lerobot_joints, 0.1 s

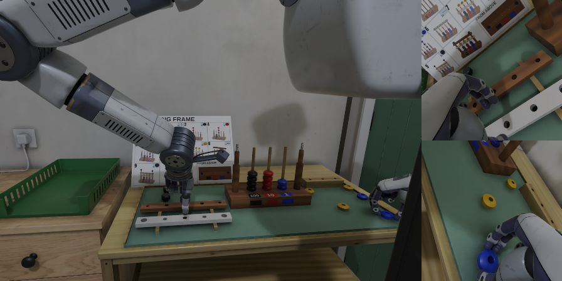R joints 7 75 -69 104 -6 -5 56, 303 -337 26, 0 0 -100, 76 65 0, 30, tips 15 23 124, 24 66 125, 6 69 125, -10 40 66, -21 39 59. L joints 31 71 -95 123 -13 -53 100, 328 287 77, 0 0 -100, -100 0 0, 46, tips 15 -16 124, 24 -77 125, 7 -77 125, -10 -40 66, -22 -39 60. Torso joints 877. Base. Camera -254 295 411, 96 -13 -25, -13 -99 2
{"right_j1.pos": 6.9, "right_j2.pos": 75.3, "right_j3.pos": -69.2, "right_j4.pos": 104.4, "right_j5.pos": -6.5, "right_j6.pos": -5.2, "right_j7.pos": 56.4, "right_grip.pos": 31, "right_thumb_x.pos": 15.3, "right_thumb_y.pos": 22.8, "right_thumb_z.pos": 124.3, "right_index_x.pos": 23.7, "right_index_y.pos": 66.5, "right_index_z.pos": 125.2, "right_middle_x.pos": 6.2, "right_middle_y.pos": 68.7, "right_middle_z.pos": 125.4, "right_ring_x.pos": -10.2, "right_ring_y.pos": 39.9, "right_ring_z.pos": 65.8, "right_little_x.pos": -21.0, "right_little_y.pos": 38.6, "right_little_z.pos": 59.0, "left_j1.pos": 31.2, "left_j2.pos": 71.3, "left_j3.pos": -95.1, "left_j4.pos": 123.0, "left_j5.pos": -13.5, "left_j6.pos": -52.6, "left_j7.pos": 99.9, "left_grip.pos": 48, "left_thumb_x.pos": 15.1, "left_thumb_y.pos": -16.2, "left_thumb_z.pos": 124.1, "left_index_x.pos": 23.5, "left_index_y.pos": -77.1, "left_index_z.pos": 125.2, "left_middle_x.pos": 6.8, "left_middle_y.pos": -77.1, "left_middle_z.pos": 124.9, "left_ring_x.pos": -9.9, "left_ring_y.pos": -40.2, "left_ring_z.pos": 65.9, "left_little_x.pos": -21.5, "left_little_y.pos": -39.3, "left_little_z.pos": 60.1, "t1.pos": 877.0, "forward.pos": 0.0, "left.pos": 0.0, "turn_left.pos": 0.0}

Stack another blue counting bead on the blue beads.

{"right_j1.pos": 8.2, "right_j2.pos": 75.8, "right_j3.pos": -70.3, "right_j4.pos": 105.6, "right_j5.pos": -5.8, "right_j6.pos": -6.0, "right_j7.pos": 56.2, "right_grip.pos": 13, "right_thumb_x.pos": 15.3, "right_thumb_y.pos": 29.9, "right_thumb_z.pos": 123.3, "right_index_x.pos": 23.8, "right_index_y.pos": 65.8, "right_index_z.pos": 125.3, "right_middle_x.pos": 6.5, "right_middle_y.pos": 64.6, "right_middle_z.pos": 124.4, "right_ring_x.pos": -10.2, "right_ring_y.pos": 39.9, "right_ring_z.pos": 62.8, "right_little_x.pos": -21.0, "right_little_y.pos": 38.6, "right_little_z.pos": 56.0, "left_j1.pos": 31.2, "left_j2.pos": 71.3, "left_j3.pos": -95.1, "left_j4.pos": 123.0, "left_j5.pos": -13.5, "left_j6.pos": -52.6, "left_j7.pos": 99.9, "left_grip.pos": 48, "left_thumb_x.pos": 15.2, "left_thumb_y.pos": -16.0, "left_thumb_z.pos": 124.1, "left_index_x.pos": 23.3, "left_index_y.pos": -77.7, "left_index_z.pos": 125.0, "left_middle_x.pos": 6.8, "left_middle_y.pos": -77.3, "left_middle_z.pos": 124.9, "left_ring_x.pos": -9.9, "left_ring_y.pos": -40.2, "left_ring_z.pos": 65.7, "left_little_x.pos": -21.3, "left_little_y.pos": -39.3, "left_little_z.pos": 60.2, "t1.pos": 877.0, "forward.pos": 0.0, "left.pos": -0.1, "turn_left.pos": 0.0}
